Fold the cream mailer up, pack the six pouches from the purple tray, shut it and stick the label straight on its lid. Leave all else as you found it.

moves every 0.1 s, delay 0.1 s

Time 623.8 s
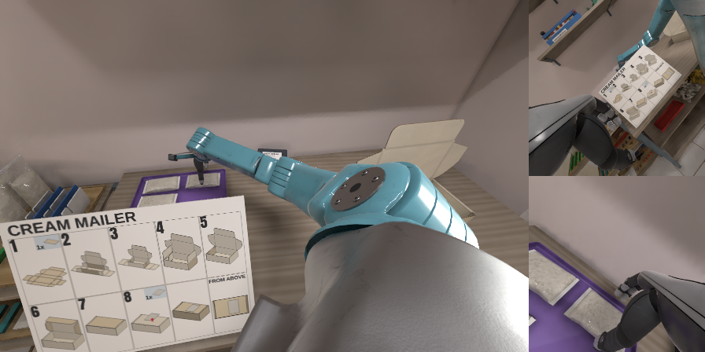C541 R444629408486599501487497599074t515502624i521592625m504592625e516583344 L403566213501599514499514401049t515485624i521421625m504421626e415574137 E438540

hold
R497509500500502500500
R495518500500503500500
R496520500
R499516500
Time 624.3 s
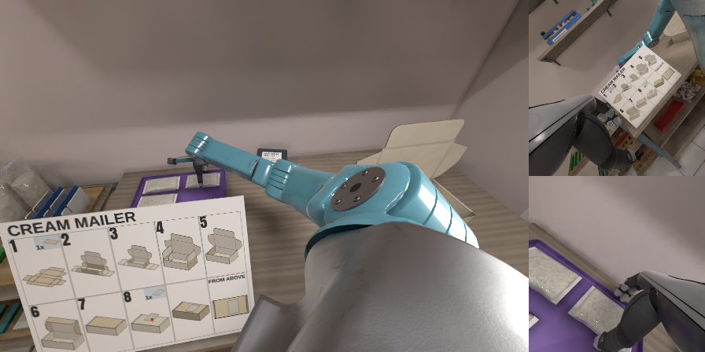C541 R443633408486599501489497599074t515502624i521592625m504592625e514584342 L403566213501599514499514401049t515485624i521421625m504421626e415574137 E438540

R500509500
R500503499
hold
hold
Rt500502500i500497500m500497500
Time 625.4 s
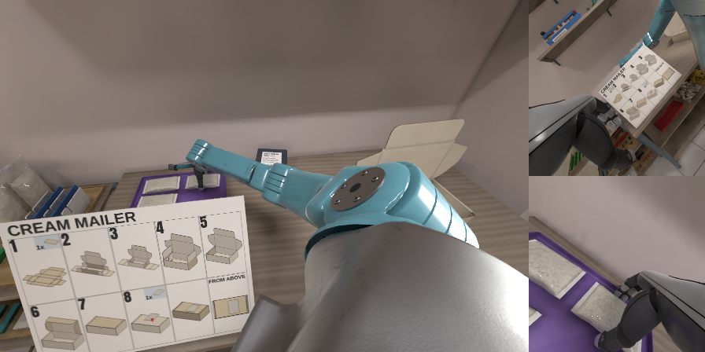C541 R443637408486599501489497599067t515505625i521587625m504587626e513585341 L403566213501599514499514401049t515485624i521421625m504421626e415574137 E438540

Rm501487498
Rt503541491i500472496m501484497
hold
hold
hold
hold
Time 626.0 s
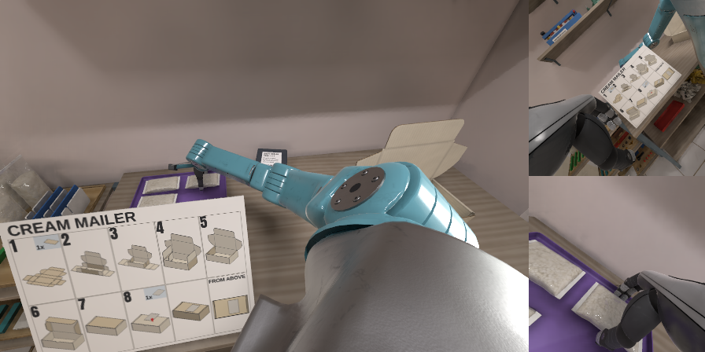C541 R443637408486599502489497599065t515508624i522587625m504588626e513585341 L403566213501599514499514401049t515485624i521421625m504421626e415574137 E438540

hold
R500500500
R500495500
R500489500
R503482498
R506479495
R508478493
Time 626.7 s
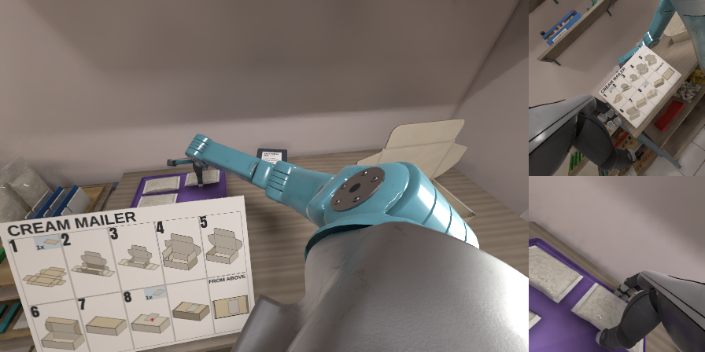C541 R443632407486599502489497599065t515508624i522587625m504588626e515585342 L403566213501599514499514401049t515485624i521421625m504421626e415574137 E438540

R508480492
R505487495
R502496498
hold
hold
R500499500
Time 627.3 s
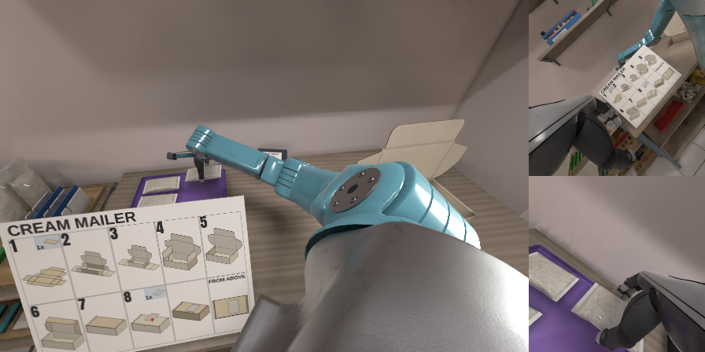C541 R446625404486599501489497599065t515508624i522587625m504588626e520584344 L403566213501599514499514401049t515485624i521421625m504421626e415574137 E438540

R503498499500501501500
R521492495497503504500e528497505
R541486489495506507500t504540492i498472496e552493507
R552483486494507508500e562489504
R553483484493507507500
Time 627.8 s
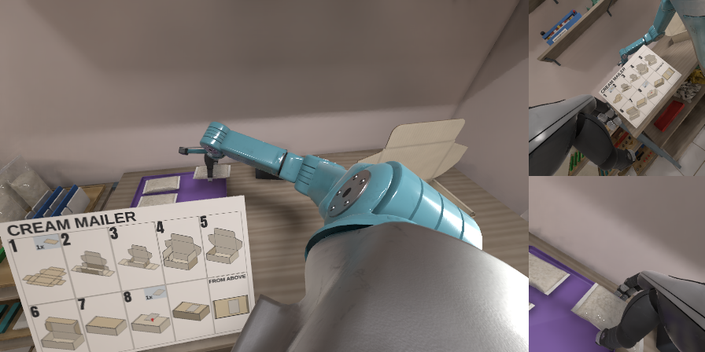C541 R457621401479598498495501600065t515508624i521587625m504588626e532582345 L403566213501599514499514401049t515485624i521421625m504421626e415574137 E438540

R551486483493507506500
R549489481493507505500e552484491
R549492479492507504500e545495483
R550494478491508502500e539506476
R551497478491509501500e534512471
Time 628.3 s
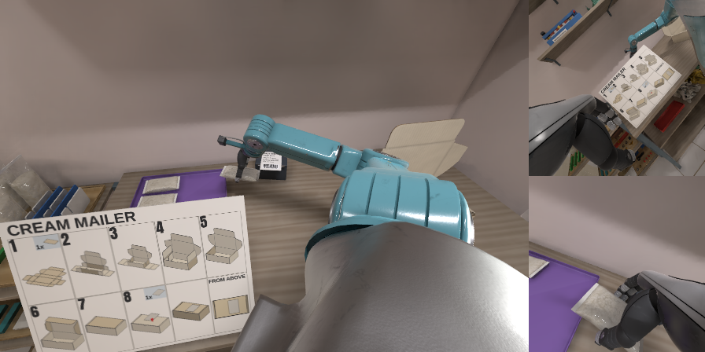C541 R484614391468594490508513599064t516508624i521587625m504588626e561576341 L403566213501599514499514401049t515485624i521421625m504421626e415574137 E438540

R551499477491509500500e530515467
R552500476491509499500e527513466
R552500477491509499500e525511465
R551501477492510498500e523509465
R551500477493511497500e522506465
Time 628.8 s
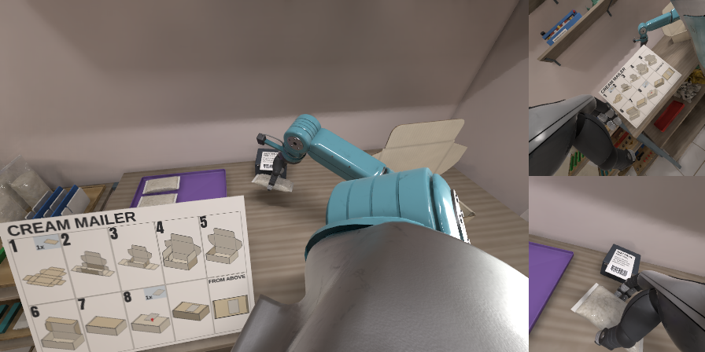C541 R510614378464592482524528593064t516508625i521587625m504588626e577583323 L403566213501599514499514401049t515485624i521421625m504421626e415574137 E438540

R551500477494513496500t501540491i500472496e520503466
R551500477494514494500
R550500478495516492500
R549499479496517491500
R548499479497517490500
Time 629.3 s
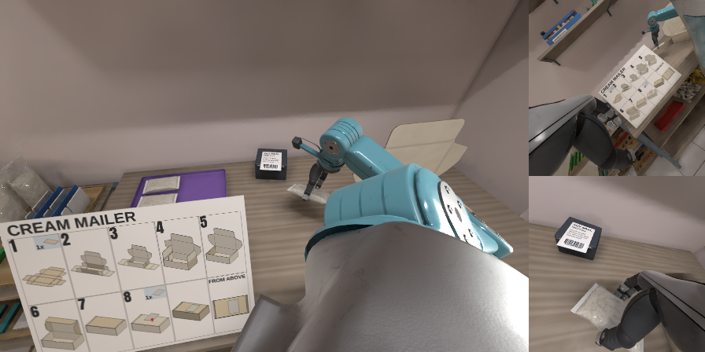C541 R537614366468593482549533581064t515508624i521587625m504588626e587585305 L403566213501599514499514401049t515485624i521421625m504421626e415574137 E438540

R548499480497517489500
R547499481498517489500e512491476
R547499483499517490500e511490476
R547499486500517491500e508492477
R546499491501518491500e507494479
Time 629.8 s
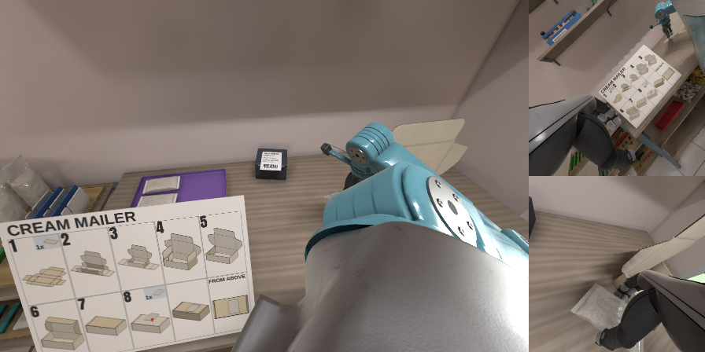C541 R563613356480597487577523560064t515508624i521586625m504588626e593581291 L403566213501599514499514401049t515485624i521421625m504421626e415574137 E438540

R545499496504518492500e504495482
R543499501506517492500e503497484
R541498505508516493500e500501487
R539498508510515493500e497505491
R538498510510515494500e497506493
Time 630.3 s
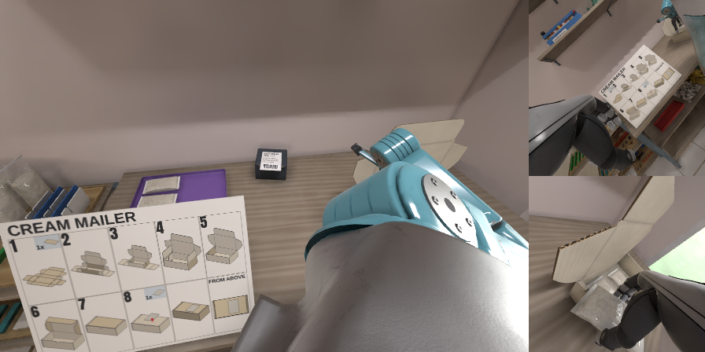C541 R586613356491600502594507534064t515508624i521586625m504588626e595580282 L403566213501599514499514401049t515485624i521421625m504421626e415574137 E438540

R536499511509514494500
R529500509507509496500
R519501507
R509501504501501499500
hold
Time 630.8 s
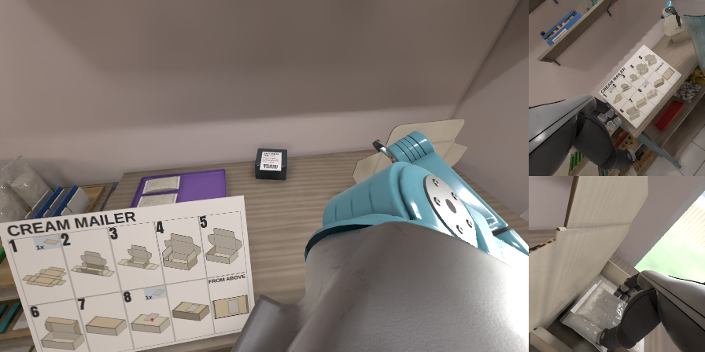C541 R602612361499599514598498518064t515508624i521586625m504588626e594582280 L403566213501599514499514401049t515485624i521421625m504421626e415574137 E438540

R500500500
hold
R500501500
R504514504500499500500
R508529507500498500500t504540492
R506536506
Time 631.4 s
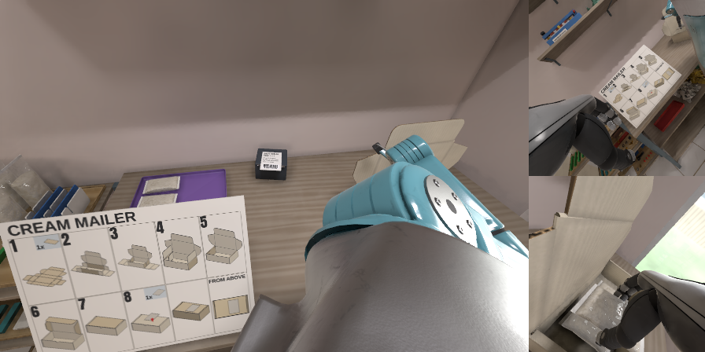C541 R603617362500599514598498519064t515508624i522586625m504588626e593582280 L403566213501599514499514401049t515485624i521421625m504421626e415574137 E438540

R502534504e494509498
R500528502e495507499
R500521501e496506499
R500512500
hold
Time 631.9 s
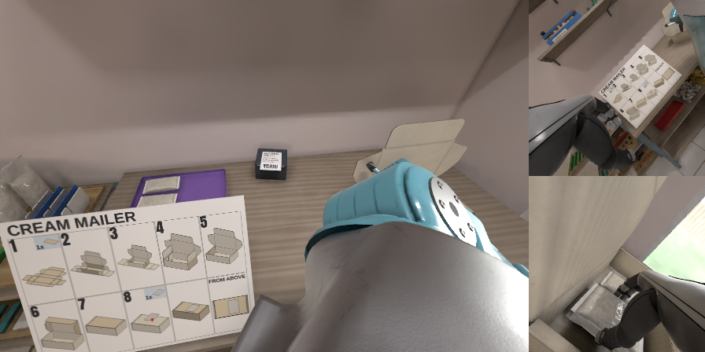C541 R604632364500599514598497519064t516508624i521586625m504588626e590587279 L403566213501599514499514401049t515485624i521421625m504421626e415574137 E438540

hold
hold
L500501500
Re500502500 L500504500e501498493
Rt501540491e500504500 L500508501e501498489
Re501507501 L500512501e500502489
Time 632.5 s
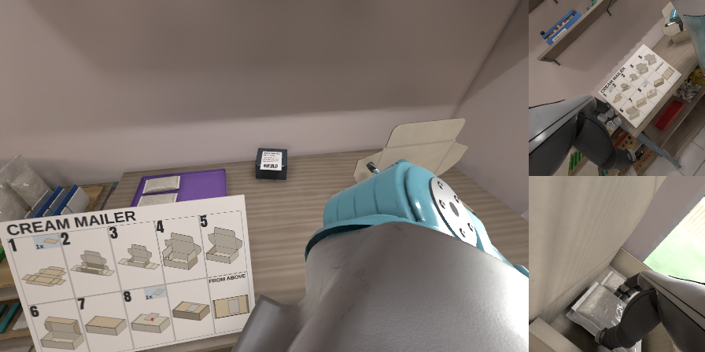C541 R605631364500599515598497519064t516508624i522586625m504588626e591586279 L403567212501599514499514401049t515485624i521421625m504421626e415573136 E438540

Re501508501 L500515501e500506491
Re501509501 L500517500e499509492
Re501510501 L500518500e499510492
Re500510501 L500519500e499511492
Re500510501 L500518501e500510493
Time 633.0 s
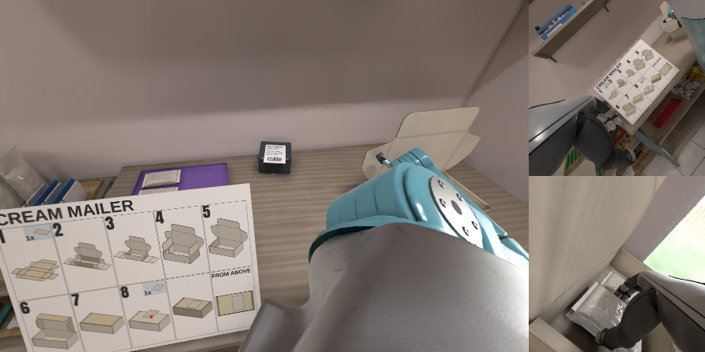C541 R608621362501599515598497519064t516508624i522586625m504588626e594581277 L406566211501599514499514401049t515485624i521421625m504421626e419567129 E438540

Re500508501 L501515500e500508494
Re500507501 L501512500e500506494
R500502500 L501509500e501503495
L501506500e502499495
Le502497496
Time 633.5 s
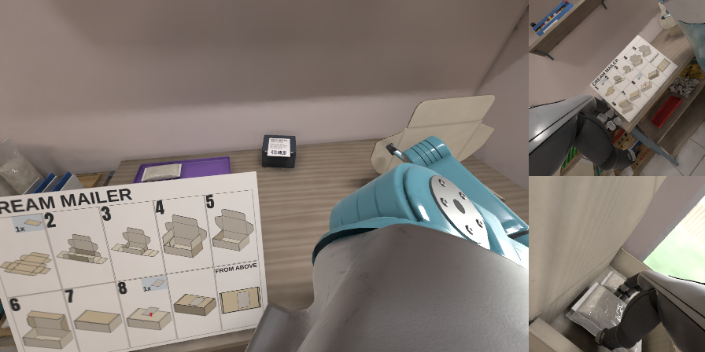C541 R611614361500599515598497519064t516508624i522586625m504588626e597578276 L409566209501599514499514401049t515485624i521421625m504421626e421564124 E438540

hold
hold
Rt501523498i499485499m500491499
Rt500502500i500499500m500499500
Rt500499500i500501500m500501500
Rt500499500i500501500m500501500
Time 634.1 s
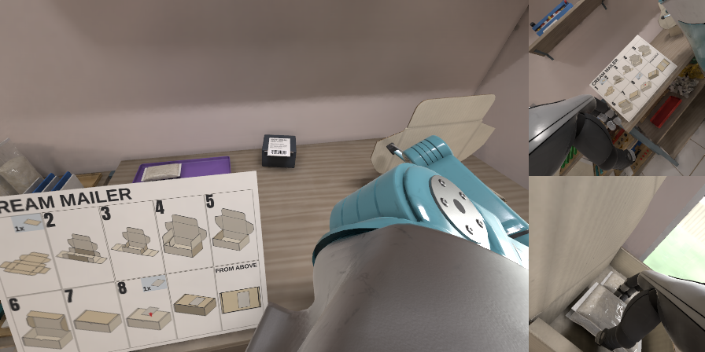C541 R611614361500599515598497519066t516507624i521587625m504588626e597578277 L409566209501599514499514401049t515485624i521421625m504421626e422563123 E438540

Rt500499500i500502500m500502500
Rt500498500i500502500m500503500
Rt500492499i500507500m500507500
Rt500494500m500504500
R500500500t500497500i500503500m500501500
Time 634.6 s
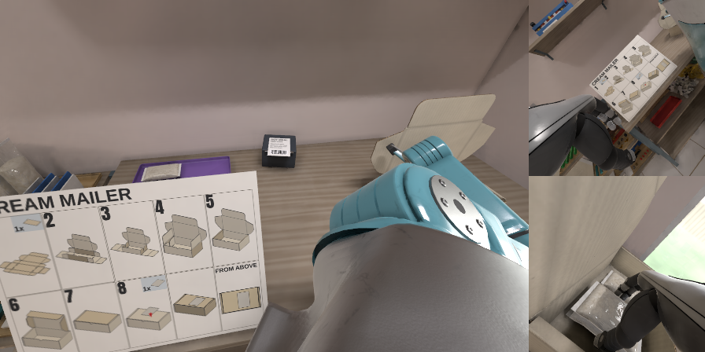C541 R611614360500599514598497519075t516503624i522592625m504593626e597578276 L409566209501599514499514401049t515485624i521421625m504421626e422563123 E438540

Rt500501500i500498500m500497499
Rt500502500
hold
Rt500501500
hold
R500492499
R501474499
R499461497500499501500
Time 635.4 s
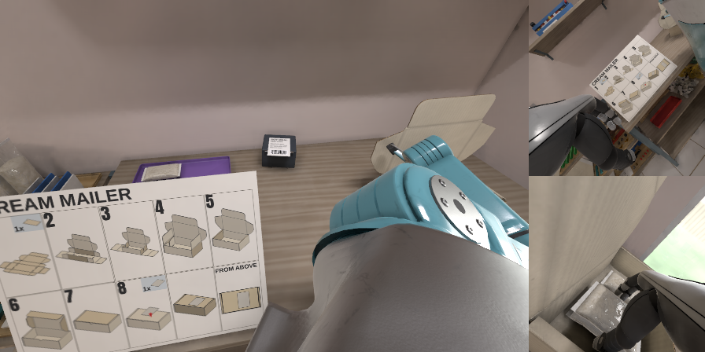C541 R611613360500599514598497519076t516501624i522593625m504592625e597578276 L409566209501599514499514401049t515485624i521421625m504421626e422563123 E438540

R495460493501496504500
R489468491503493507500
R484481491505490510500
R481491493506488512500e496504482
R481496493506488513500e494507481
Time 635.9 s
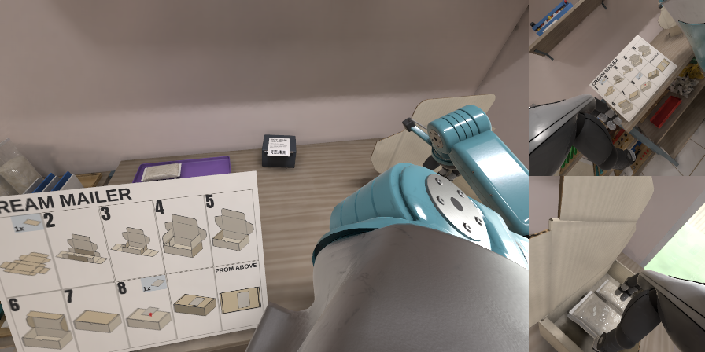C541 R606596357489598518596505529076t516501624i522593625m504592625e599574273 L409566209501599514499514401049t515485624i521421625m504421626e422563123 E438540

R480497493506488514500e492510484 L500499500
R479497494506488514500e491512486
R479497494506488513500e490513488
R479497494506488513500
R476498495505488513500
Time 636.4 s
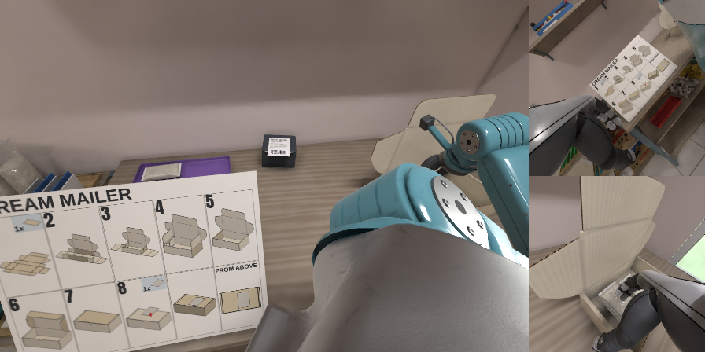C541 R594594354461589523583523551076t516501624i522593625m504592625e594580265 L409566209501599514499514401049t515485624i521421625m504421626e422563123 E438540

R474498496504487513500
R470498497503486513500
R466498498502486512500
R461499501500486511500
R454500504497485509500
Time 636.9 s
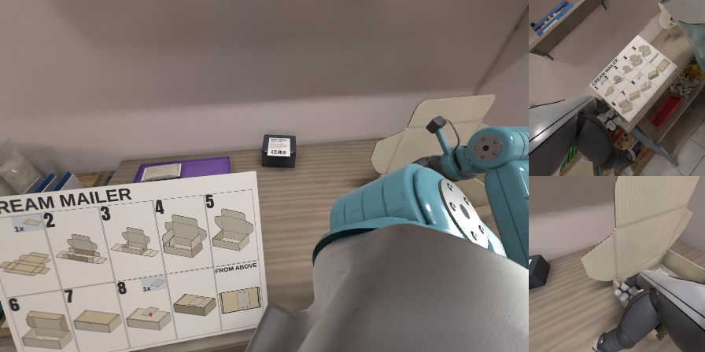C541 R578592352437576517561535571076t516501624i522593625m504592625e590585263 L409566209501599514499514401049t515485624i521421625m504421626e422563123 E438540

R450500507494485506500
R449501509492485503500
R448501510492486502500
R447501510492487502500
R447502510491487501500
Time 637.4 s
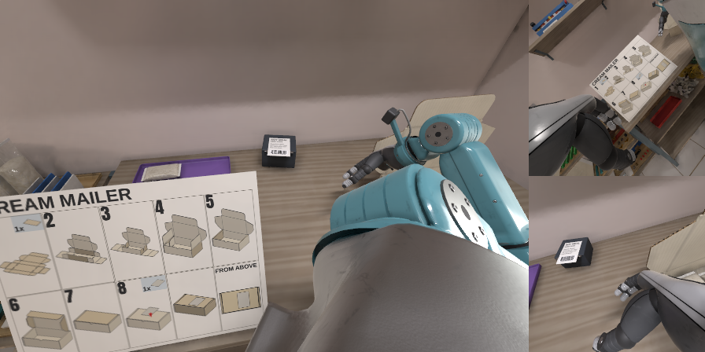C541 R551592355428569490536549580076t516501624i522593625m504592625e593585279 L409566209501599514499514401049t515485624i521421625m504421626e422563123 E438540

R448502510491487501500
R448502510492487501500
R447501511494488501500
R447501511497489500500
R447502511500490499500
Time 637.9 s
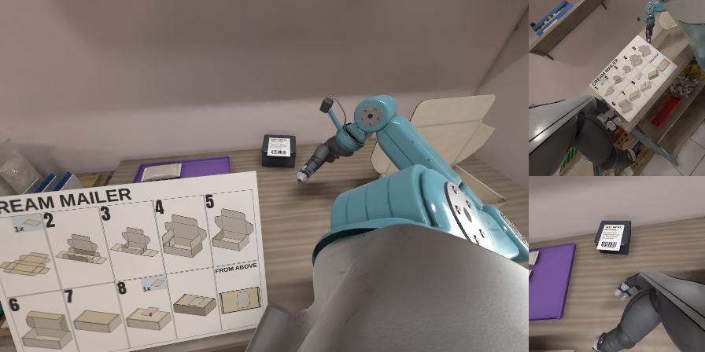C541 R522593359433564463516561578076t516501624i522593625m504592625e591580306 L409566209501599514499514401049t515485624i521421625m504421626e422563123 E438540

R448502511503491498500
R448501511506493498500
R447501511509494497500
R447502511511495497500
R448502512512495497500
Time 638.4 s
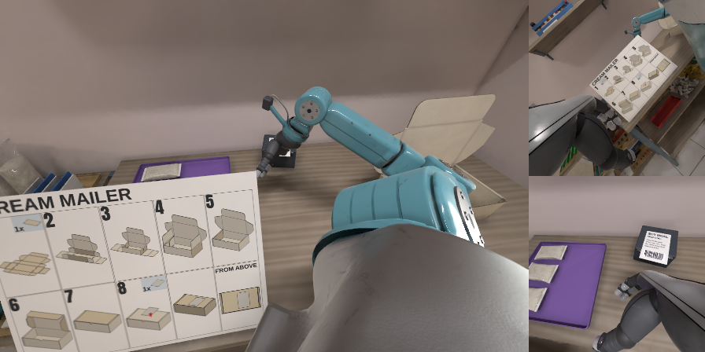C541 R494594365443570457506556583076t516501624i522593625m504592625e580571330 L409566209501599514499514401049t515485624i521421625m504421626e422563123 E438540

R448502512512495497500
R447503511512495497500
R447505509513496498500
R448506508514496498500e447430525
R448508507514496499500e438442516
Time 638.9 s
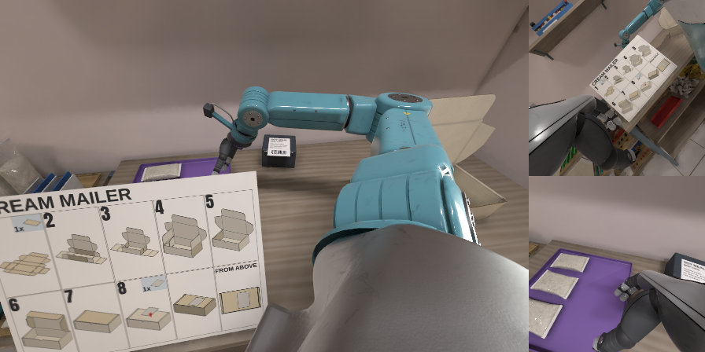C541 R466596371452582468500537593076t516501624i522593625m504592625e562544349 L409566209501599514499514401049t515485624i521421625m504421626e422563123 E438540

R447511504514496500500
R447513502514496501500
R447514501514496501500
R447514501514496501500
R450514501514496501500
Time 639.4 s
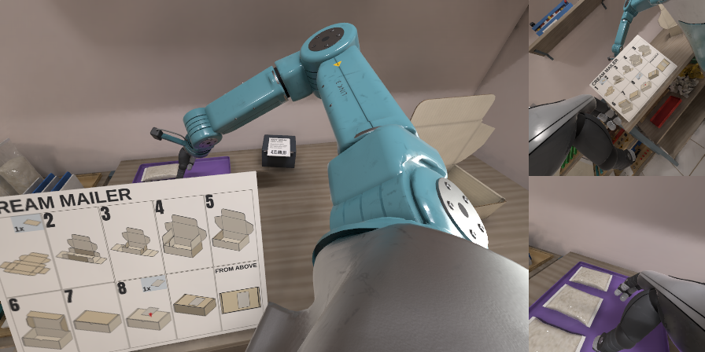C541 R439603375456589486494512599076t516501624i522593625m504592625e527524354 L409566209501599513499514401049t515485624i521421625m504421626e422563123 E438540

R455515501512496501500
R465514500509497501500
R479512499505499501500
R492508499
R498504499
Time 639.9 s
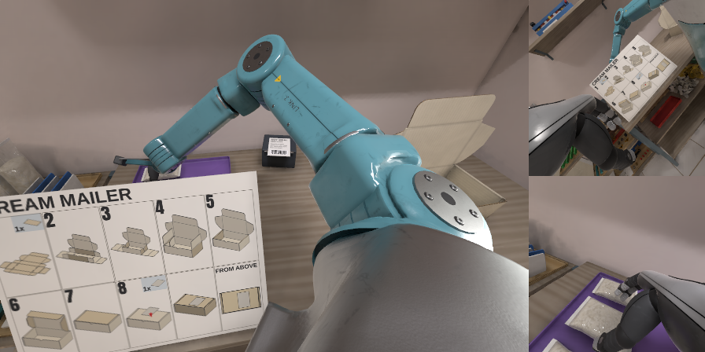C541 R419610376456590500488494599076t516501624i522593625m504592625e503529350 L409566209501599514499514401049t515485624i521421625m504421626e422563123 E438540

hold
hold
hold
R497509500
R494517499
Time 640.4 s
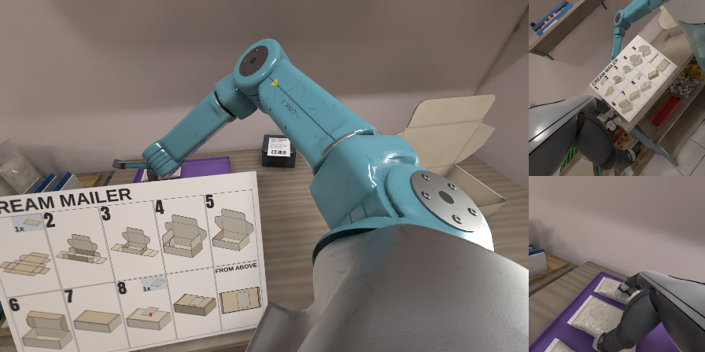C541 R418612376455590501489493599076t516501624i522593625m504592625e502530350 L409566209501599514499514401049t515485624i521421625m504421626e422563123 E438540

R495519499
R498515500501500500500
R500509500
hold
R500500500
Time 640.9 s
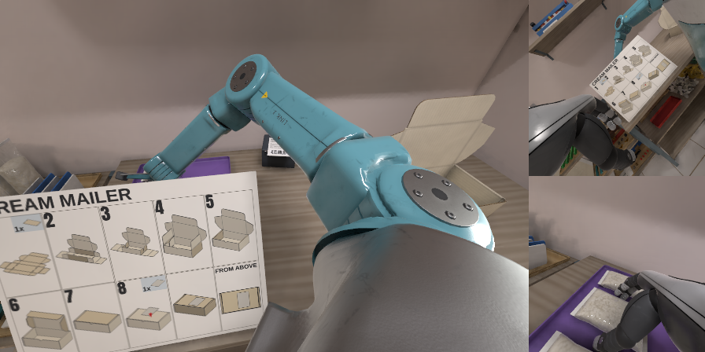C541 R416619376456590501489493599076t516501624i522593625m504592625e498535349 L409566209501599514499514401049t515485624i521421625m504421626e422563123 E438540

hold
Rt499504500i500497500m500497500
Rt500506500i500495500m500495500
Rt500506500i500495500m500495500
Rt500506500i500495500m500499500
Rt500501500i500495500
Ri500499500
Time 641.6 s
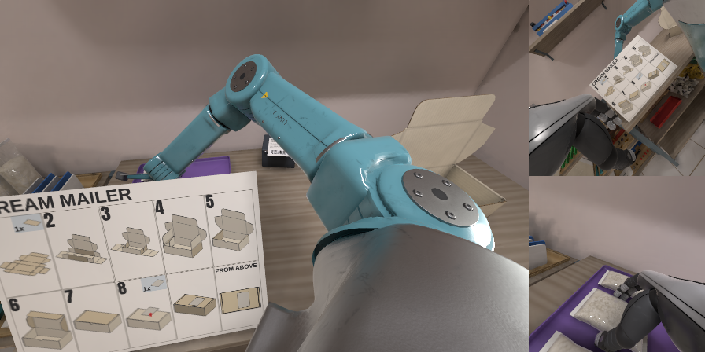C541 R416619376456590501489493599068t515505624i522587625m504590625e498535349 L409566209501599514499514401049t515485624i521421625m504421626e422563123 E438540

Rt501516500i499491500m500494500
Rt502532497i499482499m500489500
Rt503543491i499474496m500485498
Rt502541491
Ri499473496m500483498
Rm501483497
